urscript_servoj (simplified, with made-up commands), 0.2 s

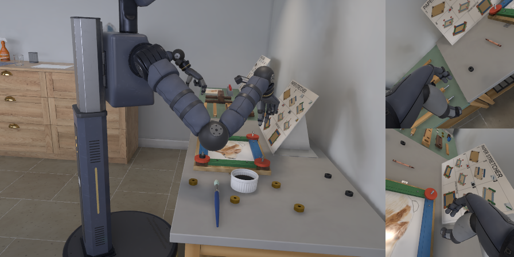R joints 26 46 -6 111 64 -88 -9, 511 -300 153, 0 0 -100, 82 57 0, 34, tips 15 22 125, 23 71 126, 6 72 125, -10 40 66, -22 39 59. L joints 39 67 -34 112 77 -66 -1, 509 300 154, 0 0 -100, -82 57 0, 68, tips 15 -5 125, 24 -89 125, 7 -88 126, -10 -40 66, -21 -40 59. Torso joints 619. Base. Camera -295 -1254 501, 44 85 -31, 89 -45 4
right: servoj([0.4462, 0.8062, -0.1001, 1.9459, 1.1149, -1.5360, -0.1649])
right: rq_move(164)
right: set_thumb([0.015, 0.022, 0.125])
right: set_index([0.023, 0.071, 0.126])
right: set_middle([0.006, 0.072, 0.125])
right: set_ring([-0.010, 0.040, 0.066])
right: set_little([-0.022, 0.039, 0.059])
left: servoj([0.6850, 1.1769, -0.5965, 1.9563, 1.3363, -1.1499, -0.0107])
left: rq_move(74)
left: set_thumb([0.015, -0.005, 0.125])
left: set_index([0.024, -0.089, 0.125])
left: set_middle([0.007, -0.088, 0.126])
left: set_ring([-0.010, -0.040, 0.066])
left: set_little([-0.021, -0.040, 0.059])
set_torso([0.619])
set_base([0.000, 0.000, 0.0000])

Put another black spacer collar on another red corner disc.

right: servoj([0.4483, 0.8045, -0.1023, 1.9402, 1.1144, -1.5351, -0.1678])
right: rq_move(165)
right: set_little([-0.021, 0.039, 0.059])
left: servoj([0.7088, 1.0878, -0.6374, 1.9225, 1.2803, -1.1642, -0.0221])
left: rq_move(108)
left: set_thumb([0.015, -0.013, 0.125])
left: set_index([0.024, -0.079, 0.125])
left: set_middle([0.007, -0.079, 0.126])
set_base([0.000, 0.000, 0.0003])
